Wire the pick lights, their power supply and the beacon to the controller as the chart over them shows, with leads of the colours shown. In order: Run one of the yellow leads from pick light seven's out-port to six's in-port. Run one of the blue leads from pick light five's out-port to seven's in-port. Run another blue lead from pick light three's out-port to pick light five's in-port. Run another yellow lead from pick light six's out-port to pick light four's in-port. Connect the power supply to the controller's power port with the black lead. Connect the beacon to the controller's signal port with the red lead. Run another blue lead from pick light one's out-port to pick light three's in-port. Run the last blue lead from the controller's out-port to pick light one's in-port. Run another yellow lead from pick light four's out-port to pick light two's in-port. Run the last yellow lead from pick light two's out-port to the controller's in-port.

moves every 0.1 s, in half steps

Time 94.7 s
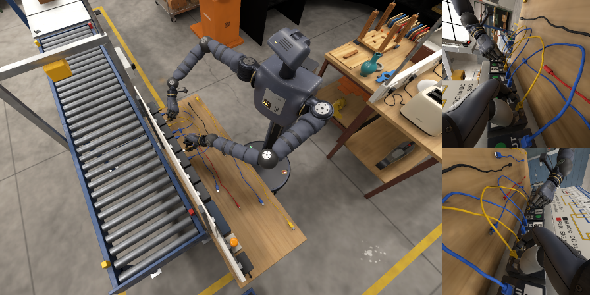C560 R414784467447577464553496415004t515534624i516560625m506544564r490542557l478542551e477713551 L447784411443577472549505413004t515466624i515440626m507456564r490458557l478459552e552728364

R494500497 L497500497e504516502
R493498496 L496500496e503516503
R493500496 L493500493e503512503
R496500496
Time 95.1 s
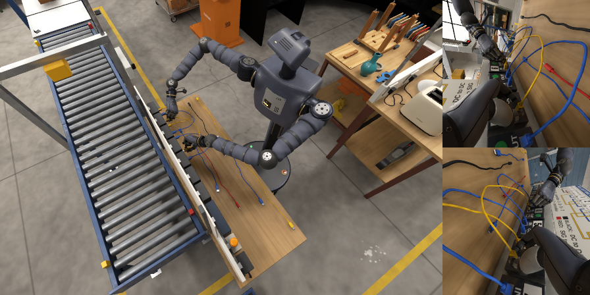C560 R412784466447577464553496415004t515534624i516560625m506544564r490542557l478542551e476713550 L446784410443577472549505413004t515466624i515440626m507456564r490458557l478459552e552731364

hold
Rt500509498i501491498
Rt500507498i501493498
Rt500508498i501492498
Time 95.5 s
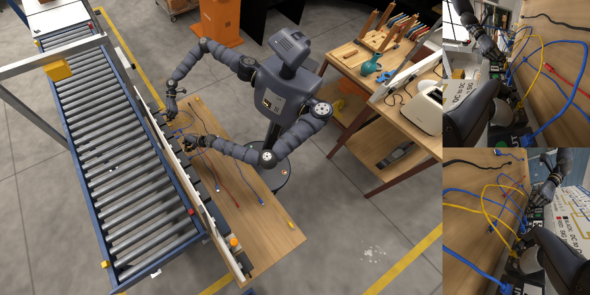C560 R412784466447577464553496415003t516534624i515561626m506544564r490542557l478542551e475713550 L446784410443577471549505413004t515466624i515440626m507456564r490458557l478459552e552731365

Rt500509497i502490497m500500499
Rt501517494i503483494m501500500l500500501 L499500499t500489497i502512496m499500501
R497500500t502527489i505474488m500500501 Lt501483494i503518493e500508503
R496500498t502522491i504477490m500501500l501500500 L494500497m500499500e500514506
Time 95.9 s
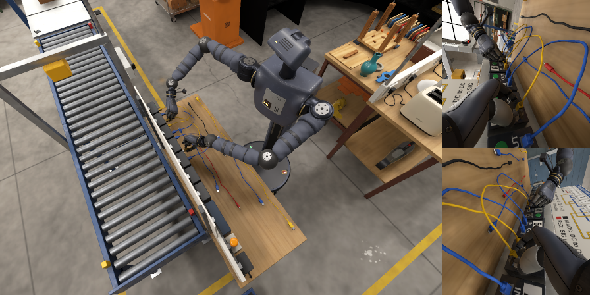C560 R412784466447577464553496415002t515535624i516560625m507544564r490542557l478542552e475713550 L446784410443577471549505413003t515466624i516440625m506456564r490458557l478459552e552732365

R492500494t501518494i503481493m500501499r499501499l500500499 L493502493497500503500m500499499r500499499l501499499e504520504
R487500493t502522492i504478491 L490504490497500506500t501481494i503519493
R483502491t502525489i505475488 L486504486497500506500t501478492i504523491m500500499
R479504490t502529487i505471486 L483506483497500506500t502474489i505526488
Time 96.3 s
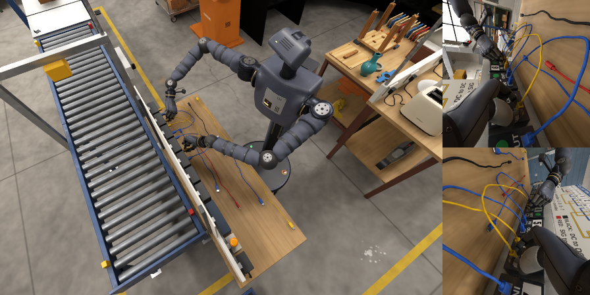C560 R411784465448577464553496415002t516535624i516560625m507545563r489543556l478542551e474713548 L445784409440575470549505413003t516465624i516440626m506455563r490457556l479458551e553735365

R478502488t503532485i507468484 L482508481496500504500t502472487i505530485
R475502488t503535482i507465481 L479508481496500504500t502468485i504533483
R472504485 L478508477497498503500t502466483i506536480
R469506482t502534483 L477510473
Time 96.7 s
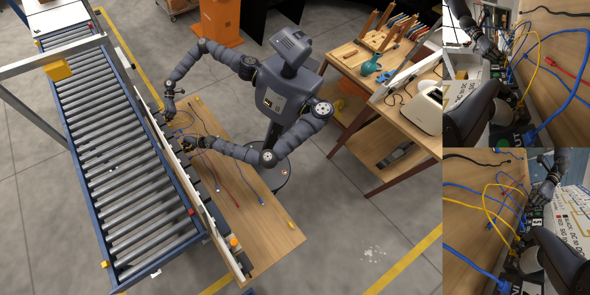C560 R410784465448577464553496415002t517536624i516560625m507545563r489543556l478542551e472712546 L444784408438572469548504413002t517465624i516441626m507455563r490457556l479458551e552735366

R472506485t503534482 L478508474
R472504485 L478508474t503466482i507535480
hold
L478510474
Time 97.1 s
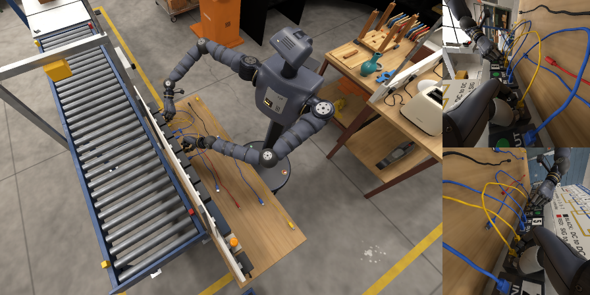C560 R409784464448577464554496416002t518536624i516560625m507545563r489543556l478542551e471712545 L443784408438572470548504412001t518464623i516440625m507455563r490457556l479458551e552735367

hold
hold
R487504493500500500500 L489504486500498500500
R500502497 L500500497500500500500
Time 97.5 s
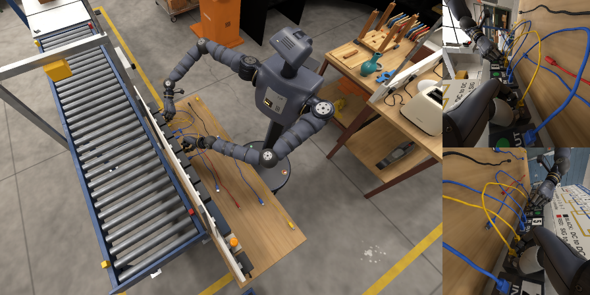C560 R409784464448577463554496416002t518536624i516560625m507545563r489543556l478542551e471712546 L443784408438572470548504412001t518464623i516440626m507455563r490457556l479458551e552735366

R506500500 L504500502
R508500503 L506498503
L507498502
Rt504532485i507468484 L506498500
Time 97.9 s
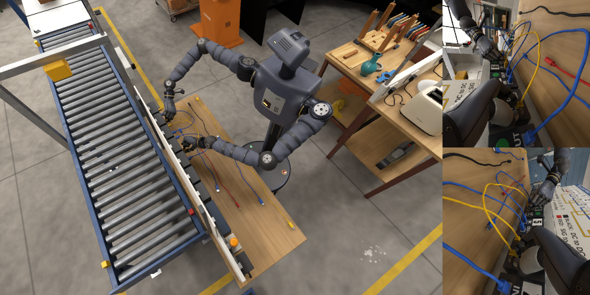C560 R410784465448577463554496416002t516536624i516560625m507545563r489543556l478542551e473713548 L444784408438572469548504412001t517464623i516440625m507455563r490457556l479458551e553736365

Rt504533484i507467483
Rt504535482i507465481
L503498500 B500500500
Rt505535482
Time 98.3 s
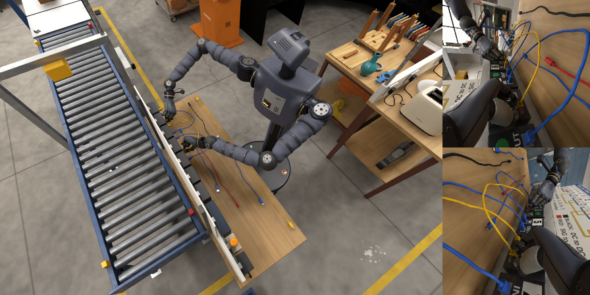C560 R410784465448577463554496416002t516536624i516560625m507545563r489543556l478542551e473712548 L444784408438572470548504413001t516464623i516440625m507455563r490457556l479458551e553736365

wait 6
Rt505533484i507467482 Lt505468485i507534482
Rt502517494i503483494 Lt502484494i503518493
Rt500499500i501500500 Lt500501500i500499500
Rt500498500i500502500 Lt500501500i500498500
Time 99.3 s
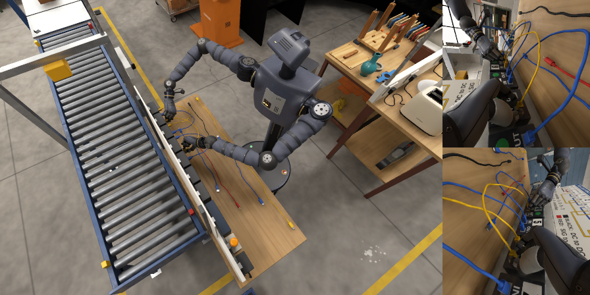C560 R410784465448577464554496416005t516534624i516561626m507545563r489543556l478542551e473712548 L444784408438572469548504413004t516465624i515438626m507455563r490457556l479458551e553736365

Rt500498500i499503500 Lt500502500i500498500
Rt500498500i499503500 Lt500503500i500498500
Rt500496500i499503500m500499503r500499502l501499502 L500500500t500505500i500497500m500501503r500502502l500501502
Rt500496500r500498504l501498503 Lt499505500m500502504r500501503l501502503
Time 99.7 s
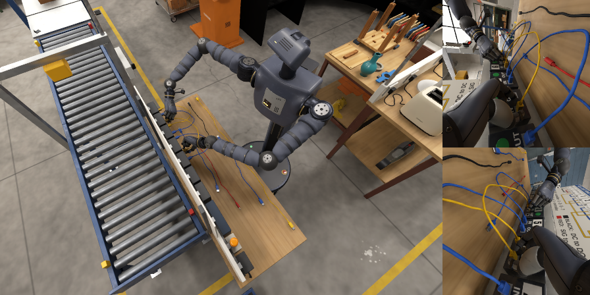C560 R410784465448577463554496416010t516530624i515565626m507545564r490542557l478541552e473712548 L444784408438572469548504413009t516469624i515435626m507456565r490458557l478459552e553736365

Rm500499507r500498507l501498506 Li499499499m500501508r500502507l501502505
R504492504m500500505 L507492504t499501501l500501503
R514482512m500500503 L517482512i500501500r499500504
R526470516m499500502r500500502l500500502 L526470516m500500502r500500502l500500502
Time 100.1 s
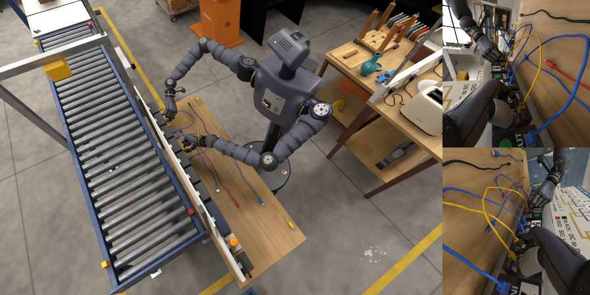C560 R412783466448577464554496416012t516528624i515565626m507544570r490541563l478539557e475713550 L445782409438573469548504413011t515472624i515434625m507457571r490459563l479460556e554736364

R535462519i500501500m499500502r500500502 L536462521t500501500i500499500m500500502r500500502
R540460525t499498500i500502500l500500502 L542458524t500502500m500500502
R542460527m500500502r500500501l501500501 L545460527m499500502r500501501l500500502
R543462525m500500502r500499501 L543464525r500501501
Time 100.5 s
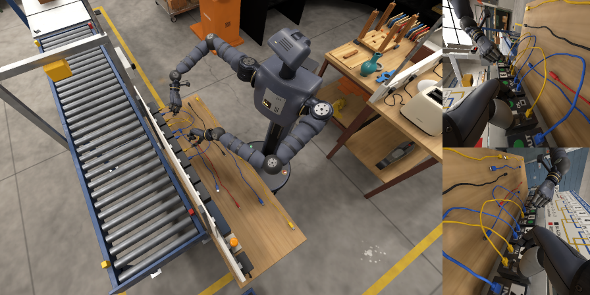C560 R421773472448577464554496416014t515526624i515567626m506544572r490541565l479539559e485713558 L455773415438572469548504413013t515473625i515433625m506457574r490460566l479460558e558735360

R540466525m500500502 L540466525m500500501
R536472521m500500502 L538472522
R532476519 L533476521
R522484512 L522484515
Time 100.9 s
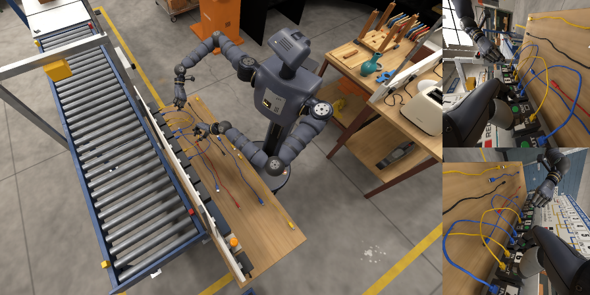C560 R429767476448577464554497416014t515526624i515568626m506544574r490540566l479539559e494713564 L463767420438572469548504413013t515473625i515433625m507457574r490460566l478460559e560735357

R510494504
hold
hold
hold
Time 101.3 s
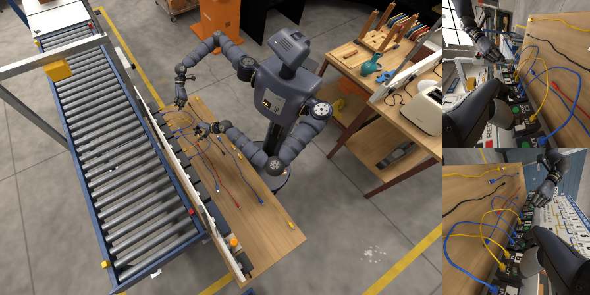C560 R429767476448577464554496416014t515526624i515568626m506544574r490540566l479539559e495713565 L463767420438572469548504413013t515473625i515433625m507457574r490460566l478460559e560735357

hold
hold
R501498499 L501500501
hold
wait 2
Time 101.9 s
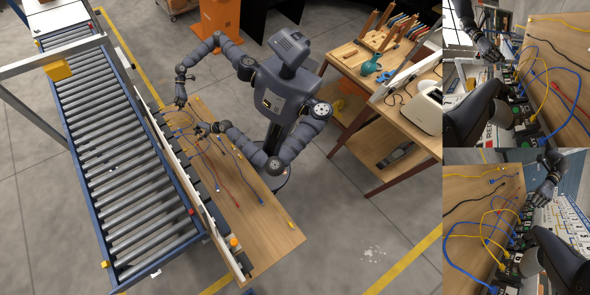C560 R429767476448577464554496416014t515526624i515568626m506544574r490540566l479539559e495713565 L463767420438572469548504413013t515473625i515433625m507457574r490460566l478460559e560735357

Lt500502500i500497501
Lt500511501i499487502
Lt500524501i499474501
Lt500532499i500470498
Lt500528497i501476496
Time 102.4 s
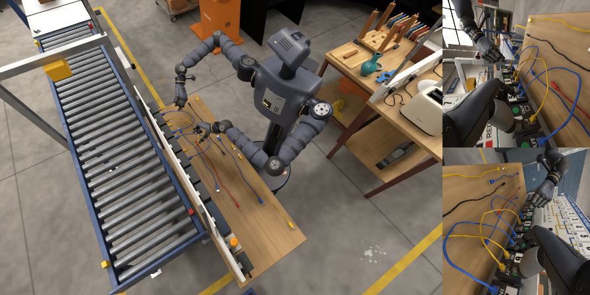C560 R429767476448577464554496416014t515526624i515568626m506544574r490540566l479539559e495713565 L463767421438572469548504413048t515495626i514408627m507457574r490460566l478460559e560735357

hold
hold
Li500498500
hold
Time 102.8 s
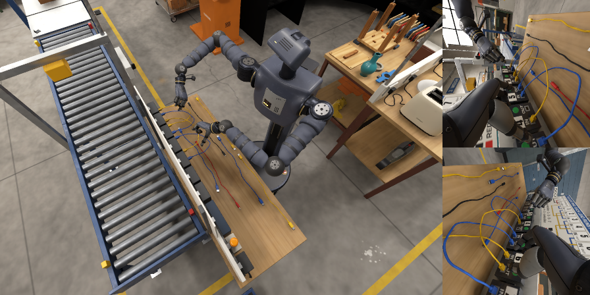C560 R429767476448577464554496416014t515526624i515568626m506544574r490540566l479539559e495713565 L463767421438572469548504413071t515512623i515394623m507457574r490460566l478460559e560735357

Rt500499501i500502501
Rt500490502i499512502
Rt500477502i499525501
Rt500468499i500532498
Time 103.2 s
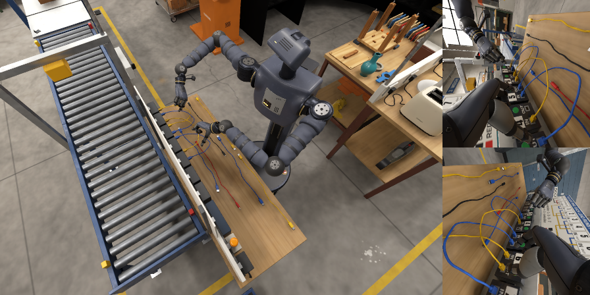C560 R429767476448577464554496416031t515516626i514581628m506544574r490540566l479539559e495713565 L463767420438572469548504413072t515512623i515394624m507457574r490460566l478460559e560735357

Rt501472497i501525496
hold
Rt500493498
hold
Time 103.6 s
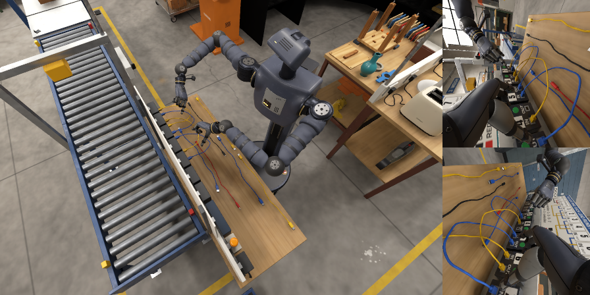C560 R429767476448577464554496416070t515489623i515605624m506544574r490540566l479539559e495713565 L463767420438572469548504413072t515512623i515394624m507457574r490460566l478460559e560735357

hold
B496500496
B486500484
B472501468
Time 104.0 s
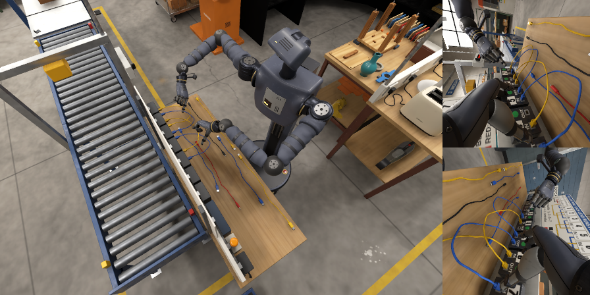C560 R430767480448578465552497415072t515488623i515606624m506544574r490540566l479539559e499713568 L464767423438573471547505412072t515512623i515394624m507457574r490460566l478460559e560735360

R507496513 L507494510 B459502454
L508492514 B449503444
L507494510 B443503437
L504498502 B440504433
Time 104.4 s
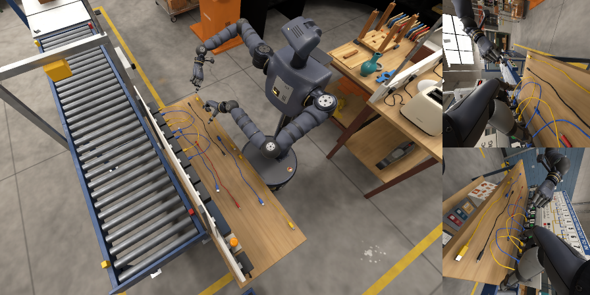C560 R451767521443577473538496407072t515488623i515606624m506544574r490540566l479539559e533713595 L475767460434572481532504405072t515512623i515394624m507457574r490460566l478460559e558735380

R502498496 B440504434
B444503439
B452502449
R499500496 L499500496 B462502459
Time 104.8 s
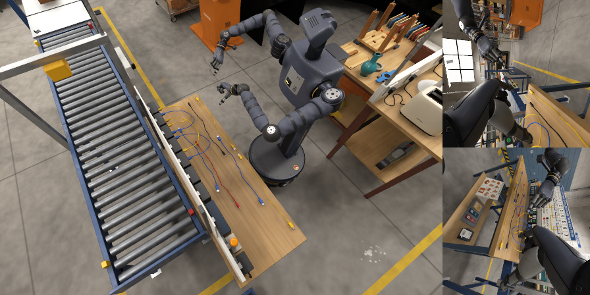C560 R486766564438577485518496402072t515488623i515606624m506544574r490540566l479539559e576713618 L497766500431572495512504401072t515512623i515394624m507457574r490460566l478460559e561735402

B475501472
R492502491 B489501489
R490502490 L490504490
hold
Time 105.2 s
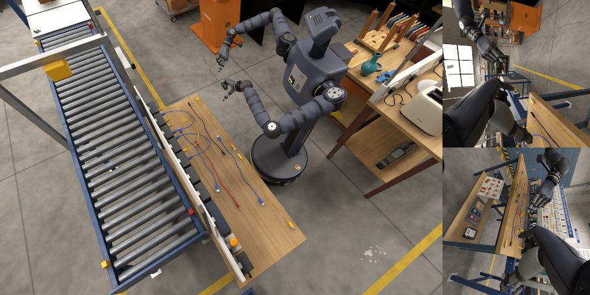C560 R492767569438577488515496401072t515488623i515606624m506544574r490540566l479539559e588713623 L500767504431572497509504400072t515512623i515394624m507457574r490460566l478460559e563735408

hold
L506498503
hold
hold
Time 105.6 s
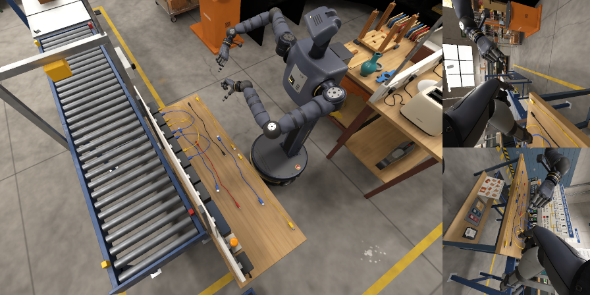C560 R492767570438577488515496401072t515488623i515606624m506544574r490540566l479539559e588713623 L501767505431572497509504400072t515512623i515394624m507457574r490460566l478460559e563735408

hold
hold
hold
R499496496501510501500t500503501i500497501 L502496496499484501500t500492502i500503501 B500500500
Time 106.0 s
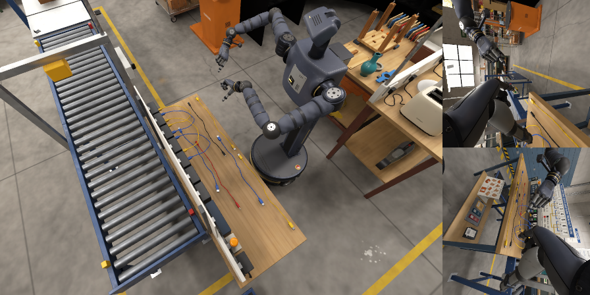C560 R492767569438577488515496401072t515488623i515606624m506544574r490540566l479539559e588713623 L500767504431572497509504400072t515512623i515394624m507457574r490460566l478460559e563735408

R492496488503518503500t500511502i500489502 L502496487497468500500t500484502i500511502
R485498478503522503500t500511501 L501496475497464500500t500484498i500512501
R475498471503522503500t500512500i500487497 L498496460499464501500t500489495i500514496
R468498464503522503500t500509496i500489492 L498498449499462501500t500491489i500511490
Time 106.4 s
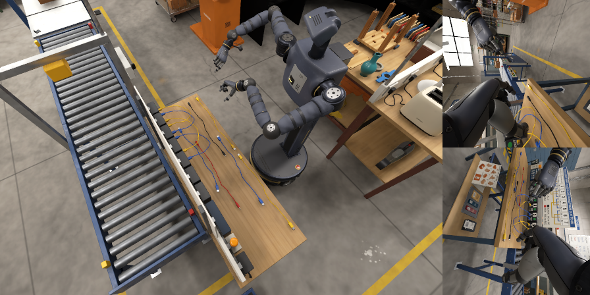C560 R487766565435576501498499400050t515502624i515590624m506544574r490540566l479539559e586710623 L500766497435572477536503407044t515494621i515412623m507457574r490460566l478460559e563739410

R463498458503522503500t500510491i500488485 L499500438497462500500t501490485i501513483
R459500451503522503500t501512483i501489485 L499500429497462500500t501489488i501511487
R455504447501522504500i501490491 L499502424497462500500t501487493i501510493
R452504444501522504500t500511491i501490497 L498506419496464501500t501490497i501510498e510500476
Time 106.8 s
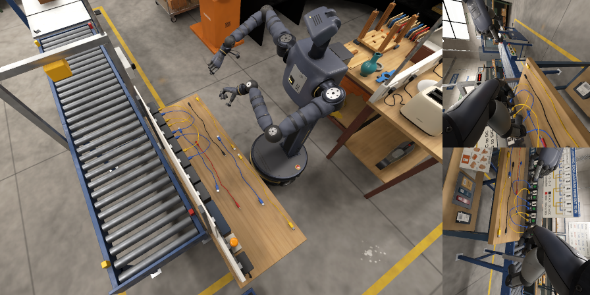C560 R479767556435575511484500401030t516515610i516576608m506544574r490540566l479539559e573708621 L500766483443572460558502419025t516481608i516425608m507457574r490460566l478460559e566741407

R449506444503522503500t501510497i501494500 L496508415494464500500t501496499i501505500
R446508443503522503500t501510499i501495500 L497508412496462498500i501505500
R445510445501524504500t500502500i500498499 L497510412497462500500i500504500
R448510445501524504500t500504498i501492496m500500498r500501498l500500499 L498514414497464500500i500503500
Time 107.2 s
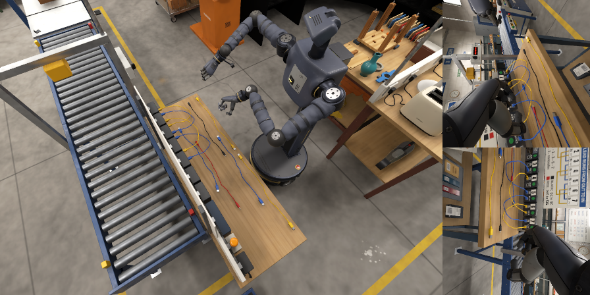C560 R466769542436573523466500406016t517525607i517568608m506544574r490540566l479539559e556712614 L500768461458570443580500441017t517477607i517433608m507457574r490460566l478460559e569742401

R448512445504524504500t500499500i500497500m500499500r501500500l500500501 L496516415497464500500t500496500
R449516446504522504500t501502500m500500501r500500501 L495516416496462501500t500499500i500501500
R449518449503522503500t500502499i500498500m500500501r500500501l501500500e428518442 L495518419496462501500t500496498i501505498m500500499r500500499e509502486
R453522454503524503500t501511496i502490495m500500497r500500498l500500497 L496522424497462500500t500498500i500500499m499500500r499500500
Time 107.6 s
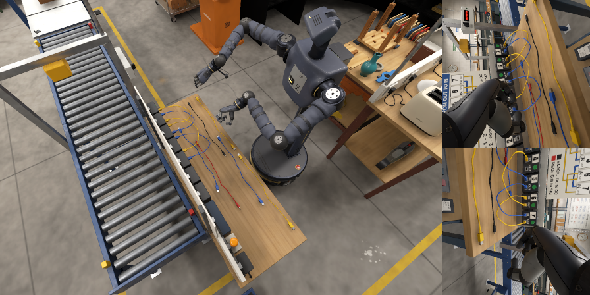C560 R455772531439571535451501413011t517528606i518564607m506543574r490540566l479539560e539717603 L500772442475569432594499465012t517474606i518436607m506457574r490460566l478460559e572744397

R456522454504524504500t500501500i500501500m500501500r500501500l500500499 L496522429497464500500t500496499i500503499m500500499r500500499
R461526457503522503500m500500501r500500501l500500501 L497524433497464500500t500499501i499498501m500500501r500500501
R463524461503522503500 L496526438497462500500i500498501
R467528465504522504500 L496526446497462500500
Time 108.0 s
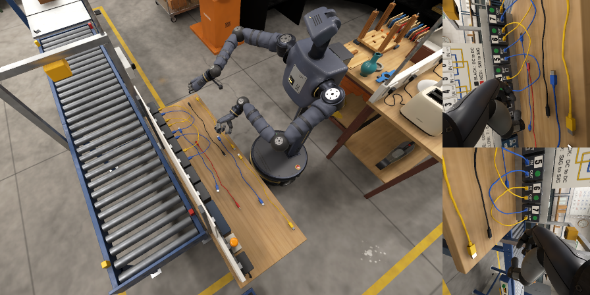C560 R448777523444570545439502421011t517528606i518566607m506543574r490540566l479539560e528722589 L500777429493568427599499489011t517472607i517435608m506457574r490460566l478460559e574746396

R470528468503522506500 L496528452497464500500i500499500
R474530472501522504500 L495530457496464501500
R478530474503520503500 L497530462496464501500
R482530478503520503500 L496530470497464500500e485504531
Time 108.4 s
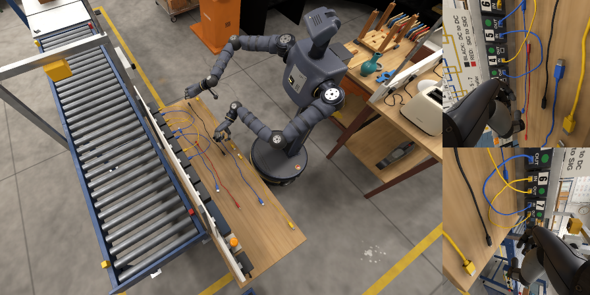C560 R442784517451567556425501434012t517528606i518566607m506543574r490540566l479539560e521728575 L500784419516566427598499521012t517472607i518434608m506457575r490460566l478460559e572749401

R483530483503522503500 L496530473497464500500
R488532487503522503500e484518446 L495530480497464500500
R490530490503520503500 L496532484497464500500
R492530491503516503500 L497532489497470500500
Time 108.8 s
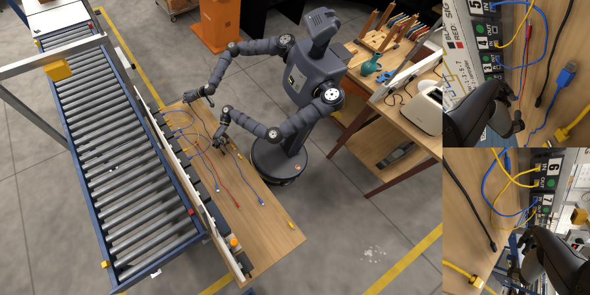C560 R439790515459565564416501445012t517528606i518566607m506543574r490540566l479539560e518732564 L499790415534565432590499544012t517472607i518434608m506457575r490460566l478460559e569750410

R496532493503514503500 L499530493497478500500
R499530496 L500528497
R500524497 L501524499
R501514501 L501514499
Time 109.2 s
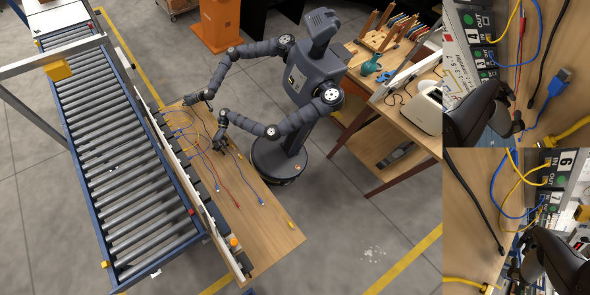C560 R439797514462564567413501450012t517528606i518566607m506543574r490540566l479539560e517736558 L500797414541564435585500552012t517472607i518434608m506457575r490460566l478460559e568751415

L500504500
hold
L500500500
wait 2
R499514501499502501500 L504514493501494501500
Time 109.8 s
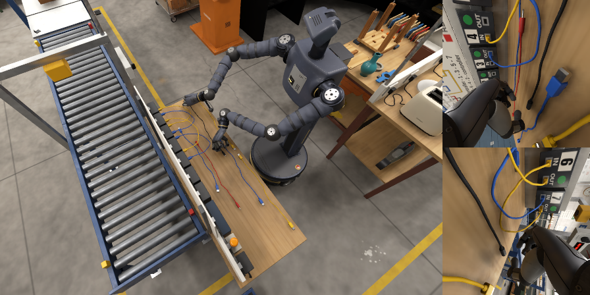C560 R439797514462564567413500450012t517528606i518566607m506543574r490540566l479539560e518737558 L500797414540564435585500553012t517472607i518434608m506457575r490460566l478460559e568752415

R497530506 L507530487501490501500
R497538506500502500500 L506538489500492500500
R498536504500502500500 L504536493e498502510
R499528501 L503530497500498500500e497496506
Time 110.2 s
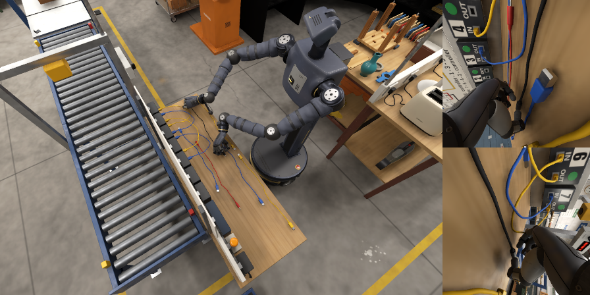C560 R438804515463564567412500452012t517528606i518566607m506543574r490540566l479539560e518740556 L501805412544564437582500557012t517472607i518434608m506457575r490460566l478460559e568753418

R500520500 L501520499e496496504
R503512500 L500512500e500500503
Le503500500
Lt502501500
